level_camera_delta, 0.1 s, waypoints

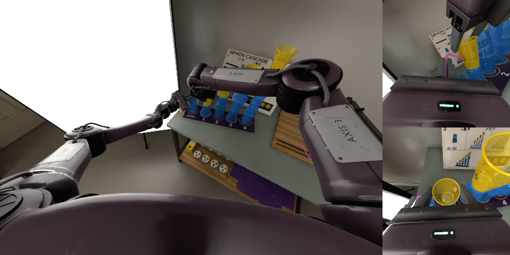R 97 478 559, 30 65 70, 92 0 -39, 69. L 13 498 579, 80 -9 60, 56 49 -67, 3. Base. Camera 1418, 0 83 56, 100 0 0

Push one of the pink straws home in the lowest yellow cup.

R500500500500500500499 L501502500499500501497 B500499500
